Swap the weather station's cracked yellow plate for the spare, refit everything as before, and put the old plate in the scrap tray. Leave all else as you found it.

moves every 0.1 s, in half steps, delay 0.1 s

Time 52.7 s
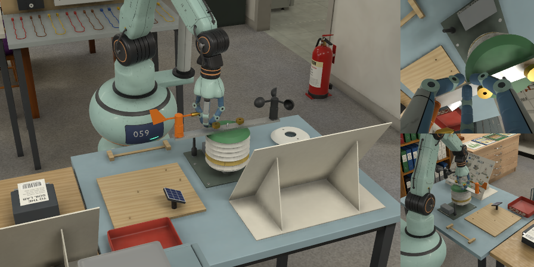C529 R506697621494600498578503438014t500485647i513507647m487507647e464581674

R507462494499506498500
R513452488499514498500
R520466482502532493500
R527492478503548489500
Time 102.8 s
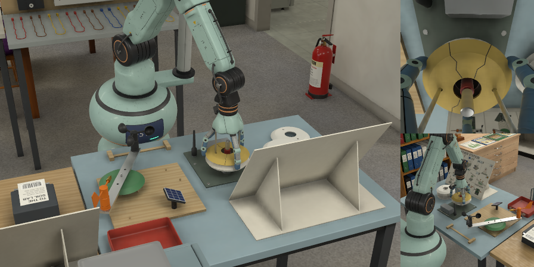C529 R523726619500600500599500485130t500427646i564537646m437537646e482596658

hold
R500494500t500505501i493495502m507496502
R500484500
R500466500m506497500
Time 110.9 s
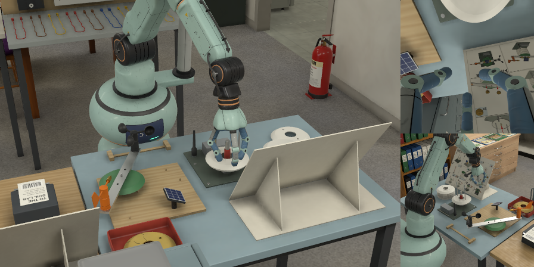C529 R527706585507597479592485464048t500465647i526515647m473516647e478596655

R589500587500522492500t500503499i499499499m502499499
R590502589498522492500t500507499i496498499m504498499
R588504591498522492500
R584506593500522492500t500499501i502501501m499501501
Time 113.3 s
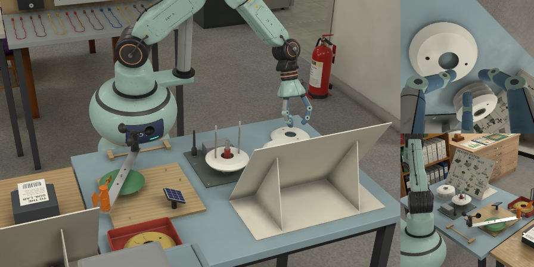C529 R584725670514593465534462414042t500471646i525515646m475515646e513606690

R504544491
R505542488
R504532486
R505522488
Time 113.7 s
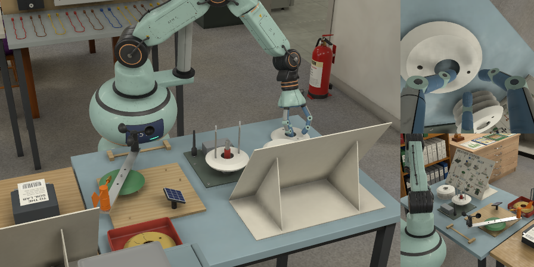C529 R585734668513593465534463414042t500471646i525515646m475515646e517612689

R504514491
hold
R499502498
hold
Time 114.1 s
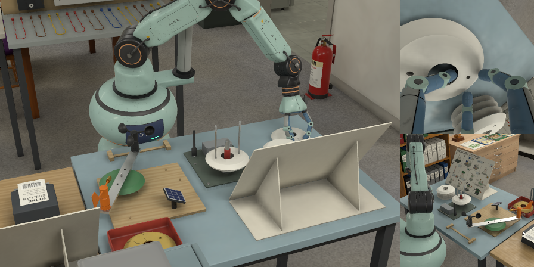C529 R585738666514593465534463414042t500471646i525515646m475515646e519614687

R500500500
Rt500505500i496497500m504497500
R500502500i492495500
R500504500t500505500i496498500
R500506500t500501499i499499499m501499499
Rt500504498i495496497m505496497
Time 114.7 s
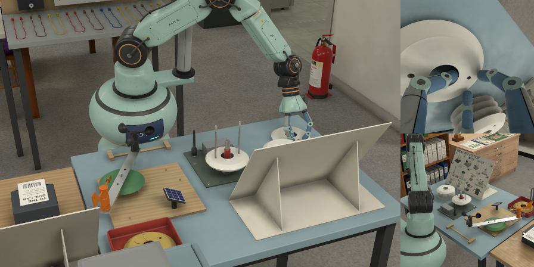C529 R585738666514593465534462414037t500474647i523514647m477514647e519614687

Rt500505498i493495497m507495497
R498506501
hold
R500502500t500503499i497496499m502497499
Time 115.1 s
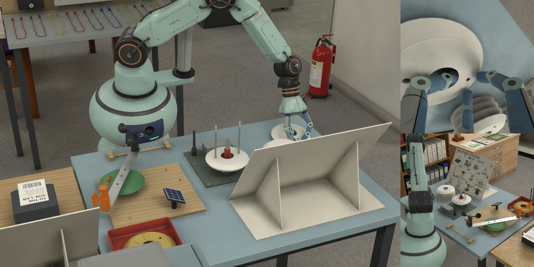C529 R585738666514593465534462414031t500476646i520514646m481512645e519615687

R500496500m503497499
R500488500
R500474500t500504499
R500462500502498499500t500503499i500498500m500498500
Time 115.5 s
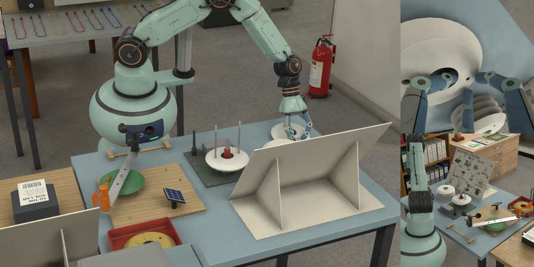C529 R585737666514593465534462414029t500476646i518512645m482512645e518614687

R499452496502484501500
R497444490505466503500t500504499
R496442480505448503500
R495444468504436501500i499497499m501498499
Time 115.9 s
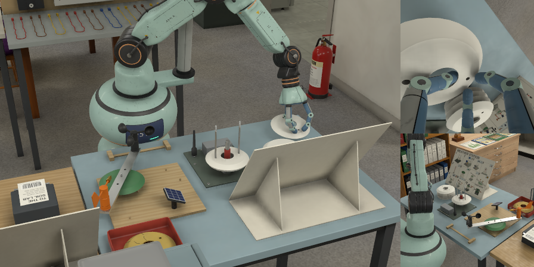C529 R585727665517593469545464418029t500476646i518512645m482511645e513607686

R492448458503434497500t500506498i497496498m503497499
R490452449501434496500
R487462441499440496500
R487472433498446494500i498498500m503497499
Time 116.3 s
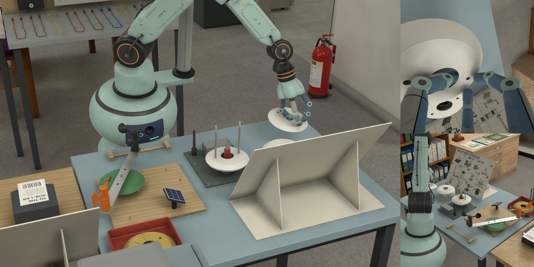C529 R584716657530594483578465448026t500477646i516510644m483511645e501598679

R486482427496450493500m502498499
R482498422495452491500
R485510423495454491500
R487524439493462491500
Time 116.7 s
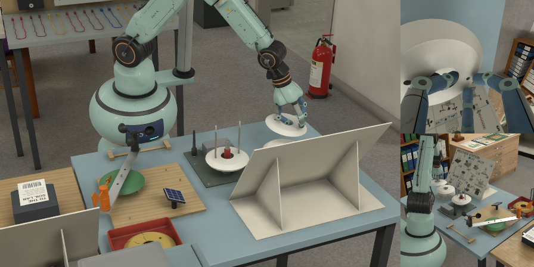C529 R581712642540592495590460481023t500477646i515510644m486509644e495598670

R492530463494474493500
R495528483496486495500
R499520496499494498500t500504499i502500501m498500501
hold
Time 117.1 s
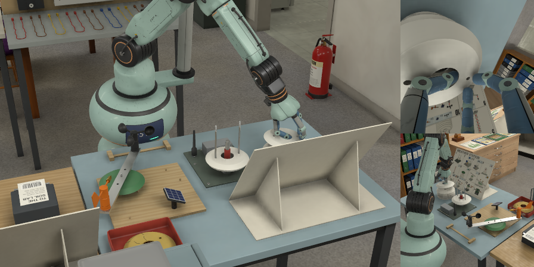C529 R580717633545589501589455501023t500477646i515510644m486509644e496602663

hold
hold
R501506502
R499512502
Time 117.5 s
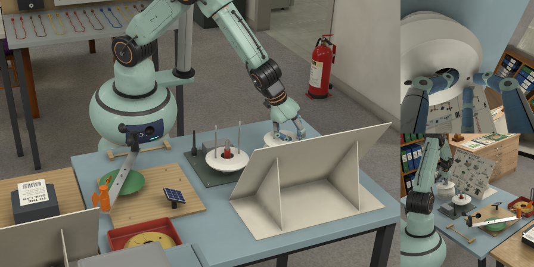C529 R580718632545589501589455501024t500477647i516510645m485510644e496603663

R499516502
R498514501
R500508500
hold
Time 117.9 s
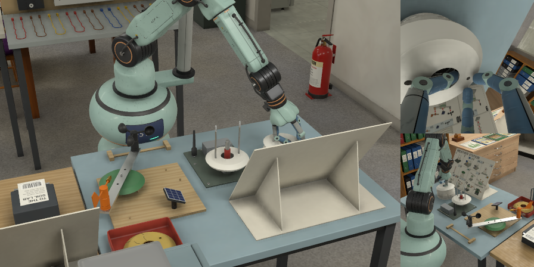C529 R579722633545589501589455501024t500477647i516510645m485510644e497604662

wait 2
Rt500503498i502500500
Rt500499499i505502501m495502501
Rt500496500i508504502m491504502
Rt500495500i509504502m490505502
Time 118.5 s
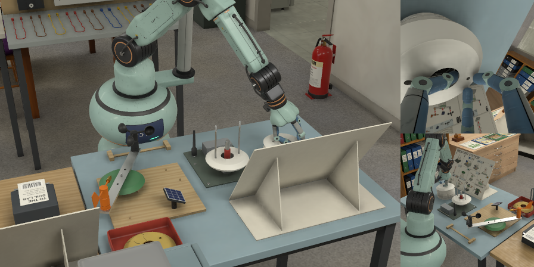C529 R579722633545589501589455501025t500476647i517510645m484510645e497604662

Rt500495500i507503501
hold
Ri501501500
Rt500501500
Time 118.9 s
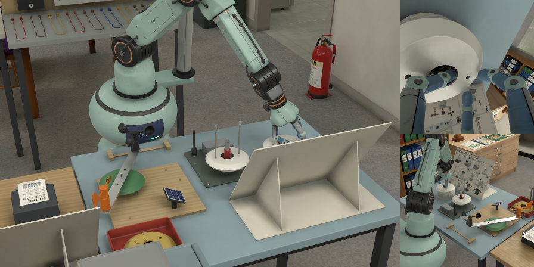C529 R579722633545589501589455501042t500471647i525514647m475515646e497604662

R494498500t500501500
R485492500
R481482499
R482470501
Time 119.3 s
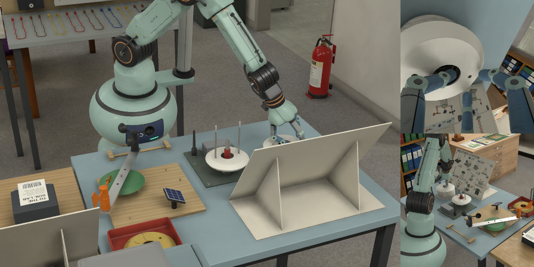C529 R577720633545589501589455501042t500471647i525515647m475515646e496603662

R485464500500498500500
R489464499
R494474500
R498488501
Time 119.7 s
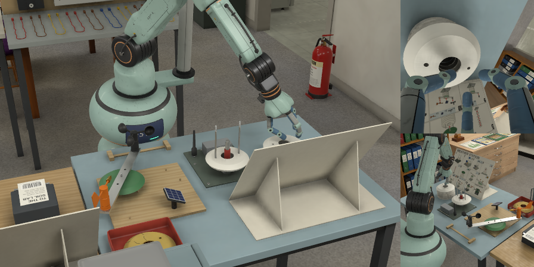C529 R574713633546589501589454502042t500471647i525515647m475515646e491598664

hold
hold
hold
R498500501501502502500t500488500i510506500m489506500
R498500501501502504500t500476500i521512500m479512500
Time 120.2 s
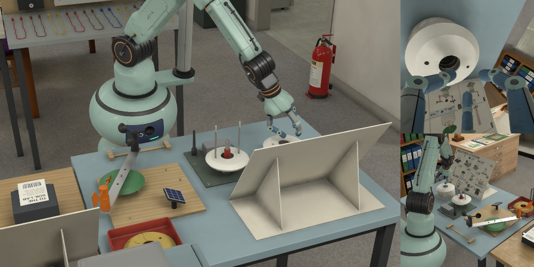C529 R574712633545589502589455502042t500471647i525515647m475515646e491597665

R498500501502504506500t500466500i530517500m471517500
R498500501502506508500t500463500i534519500m467519500
R500500500503508512500t500470499i528516499m472516499
R500500500504510515500t500482500m482510499
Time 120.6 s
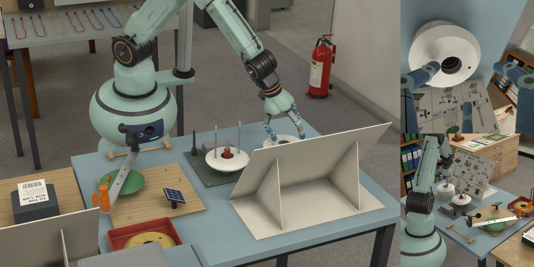C529 R574712633542591501591458499108t500437647i554531648m447531648e491598665

R500500500505514519500t500492499
R498500501505516524500
R496500501505518526500
R496502499503520526500
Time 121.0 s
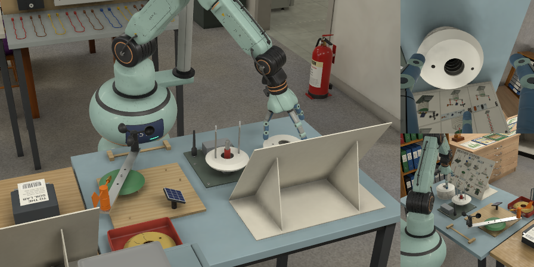C529 R573712633528596501595472488142t500419647i570541646m429541647e494600666

R493506498503520526500
R492508500503518524500
R492510500502514520500
R494512500501510516500
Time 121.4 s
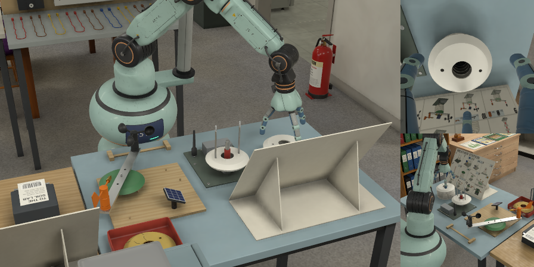C529 R571713633509600500596491474142t500418646i571541646m429541647e500604666

R496516499499508511500
R498518501500506506500
R500514500
R502510499
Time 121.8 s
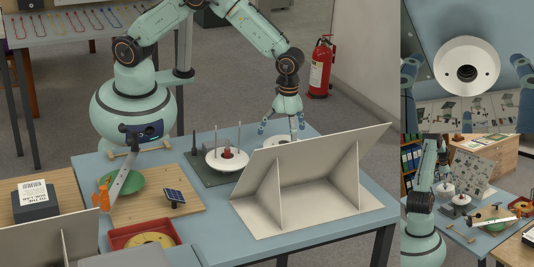C529 R570716632501600500595499468142t500418646i571541646m429541647e503608665

hold
hold
hold
R501516502
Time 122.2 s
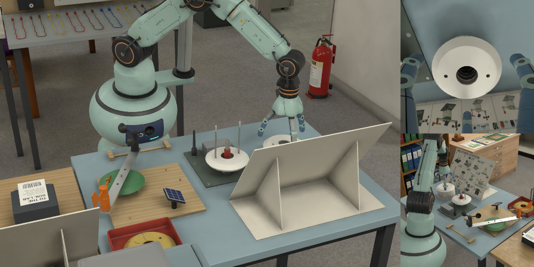C529 R570718632500600500595500467142t500418646i571541646m429541647e504608665

R501532502500498500500
R500538500
R500536500500498500500
R500522500
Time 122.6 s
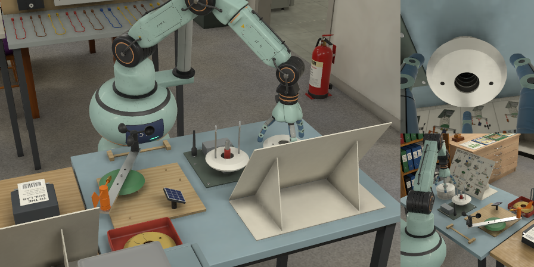C529 R570724633500600500595500468142t500418646i571541646m429541647e505611664

hold
hold
Rt500506500i494497500m505497500
R500500500t500513500i489494500m511494500
Rt500512500i490494500
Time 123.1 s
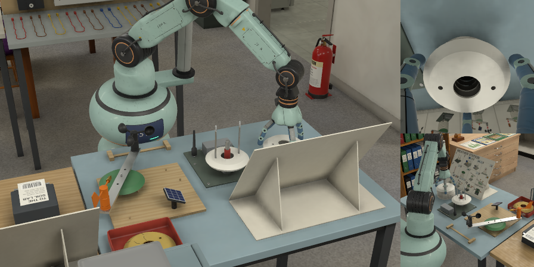C529 R570726633500600500595500469140t500422647i567539647m432539647e506612663

Rt500506500i500499500m503498500
Rt500500502i496497502m503498502
Rt500500502i494496503m504497503
R500498500t500503501i491494502m506496502
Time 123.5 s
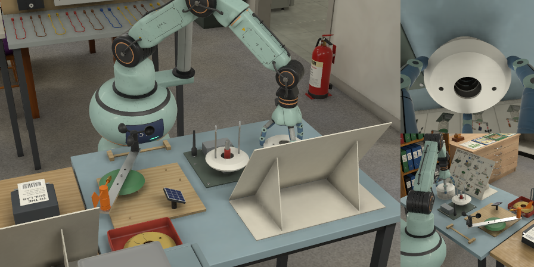C529 R570726633500600500595500469132t500426647i564537647m436537647e506612663

R500486500t500505501i493496501
R496468501
R482440503500498500500
R464414506500494500500t500505501
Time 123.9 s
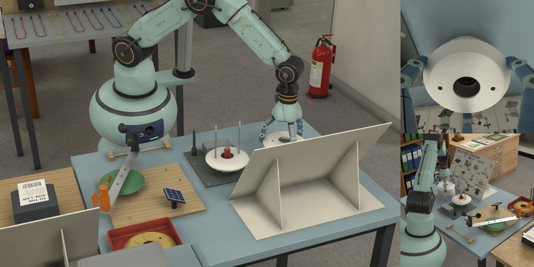C529 R569721633500600500595500469131t500426647i563536647m436536647e505610664

R441400506501494502500
R422400503501492502500
R409406493501490502500
R398416483501490502500
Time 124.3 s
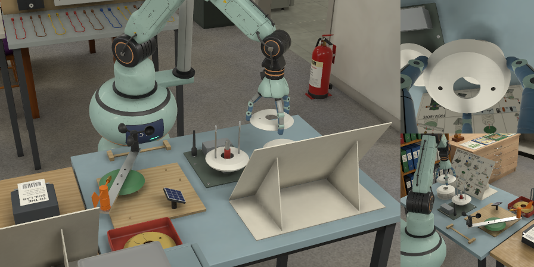C529 R555700633501600500597499475131t500426647i563537647m436536647e491596669

R391440467501490502500
R386462451501490502500
R398496448501492502500
R414520452499492502500
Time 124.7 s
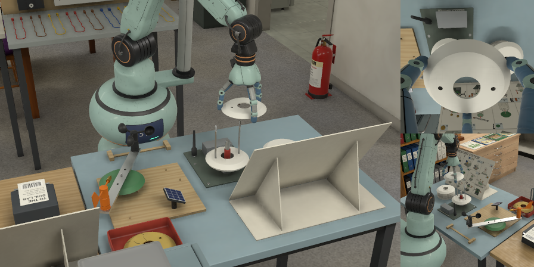C529 R532688625501600500598499482131t500426647i563537647m436537647e473585673

R448532469499494502500
R480532487
R495520497
hold
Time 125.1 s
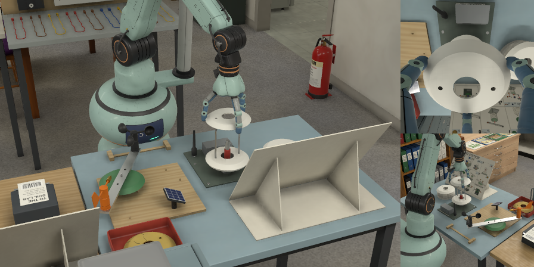C529 R523695620500600500599500485131t500426647i563537647m436537647e470584671

hold
R500500500
R499504498501500502500
R499506498i494495502
R500508500
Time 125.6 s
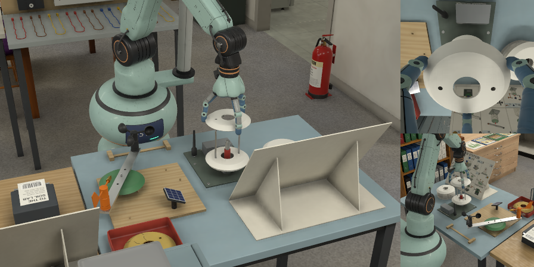C529 R523695620500600500599500485131t500426647i563537647m436537647e471585670

R498508501
R498508501
R500508500
R500508500
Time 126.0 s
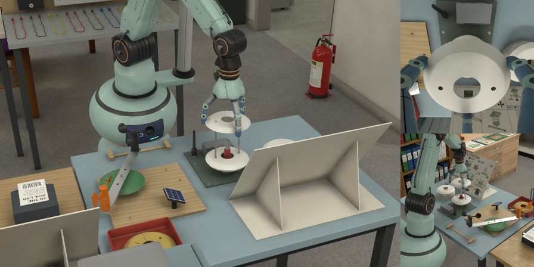C529 R522697620499600500599501485131t500426647i563536647m436537647e471585670

R500508500
hold
R500502500
hold
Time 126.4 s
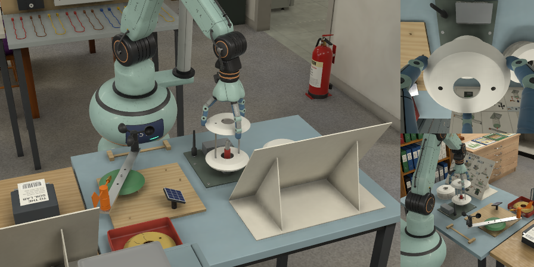C529 R522699620499600500599501485131t500426647i563536647m436537647e472586669

hold
R500512500
R500528500
R500548500
R500564500
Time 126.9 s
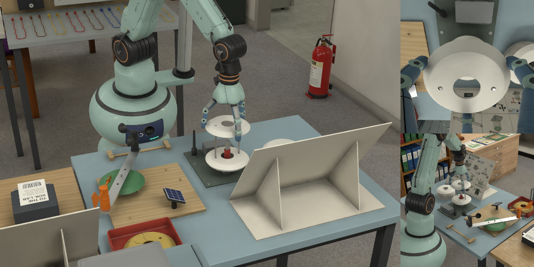C529 R522702620499600500599501485131t500426647i563536647m436537647e473587668

R500574500
R500572500
R500560500
R500546500t500504501i493496502m505496501
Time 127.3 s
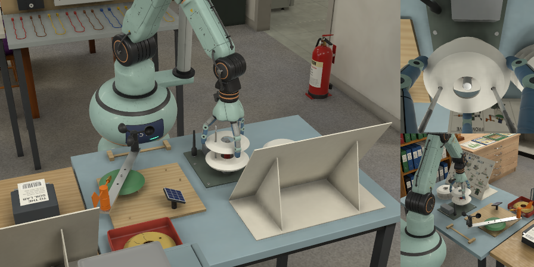C529 R523717619499600500599501485131t500426647i563536647m436537647e478592662

R500532500
R500522500
R500512500
R500504500
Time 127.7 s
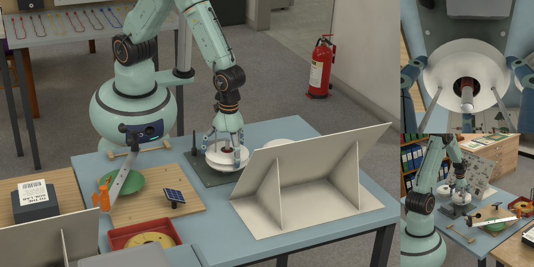C529 R523725620499600500599501485131t500426647i563536647m436536647e482596658

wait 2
Rt500502501i497498501m503498501
Rt500501500i500500501m501500500
Rt500498500i502501500m498501500
Rt500496500i503502500m496502500
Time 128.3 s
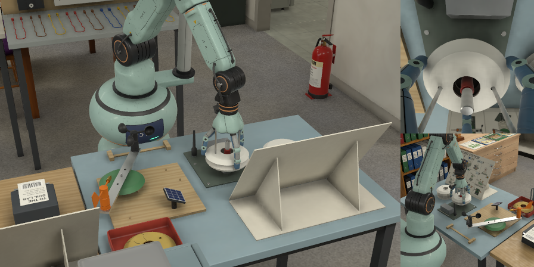C529 R523725620499600500599501485132t500425647i564537647m436536647e482596658

Rt500492500i506504500m493504500
Rt500494500
Rt500497500
Rm500501500
